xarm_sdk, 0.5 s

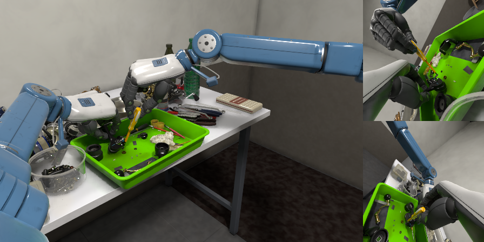R 846 -207 151, 39 21 -90, 34 87 35, 0, tips 21 52 177, 33 80 178, 8 65 173, -14 61 80, -31 59 72. L 959 -167 51, 39 -38 -84, 19 93 -32, 0, tips 24 -53 176, 25 -80 177, 9 -64 89, -14 -61 79, -31 -59 73. Camera 205 203 492, 66 -61 -44, -68 -74 0
right.set_servo_cartesian([846.0, -207.2, 150.8, 158.8, 15.5, 153.0])
right.set_gripper_position(0)
right.move_thumb(21.1, 52.4, 176.5)
right.move_index(32.9, 80.3, 178.3)
right.move_middle(8.3, 64.7, 172.8)
right.move_ring(-14.2, 60.8, 79.7)
right.move_little(-31.1, 59.3, 72.3)
left.set_servo_cartesian([958.5, -167.1, 51.5, -158.9, 25.8, 177.6])
left.set_gripper_position(0)
left.move_thumb(24.1, -53.4, 176.2)
left.move_index(25.0, -80.0, 177.5)
left.move_middle(9.4, -64.5, 89.4)
left.move_ring(-14.3, -60.8, 79.4)
left.move_little(-31.2, -59.4, 72.6)

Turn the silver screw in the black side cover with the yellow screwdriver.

right.set_servo_cartesian([841.9, -206.8, 149.4, 152.1, 6.5, 129.5])
right.move_thumb(26.1, 73.9, 169.4)
right.move_index(29.2, 59.8, 170.0)
right.move_middle(8.2, 63.5, 172.3)
right.move_ring(-14.9, 60.4, 79.9)
right.move_little(-30.5, 59.3, 72.3)
left.set_servo_cartesian([958.3, -166.9, 44.5, -159.3, 25.7, 177.5])
left.move_thumb(28.2, -76.5, 168.0)
left.move_index(27.7, -54.3, 166.4)
left.move_ring(-14.8, -60.7, 79.2)
left.move_little(-30.6, -59.3, 72.8)
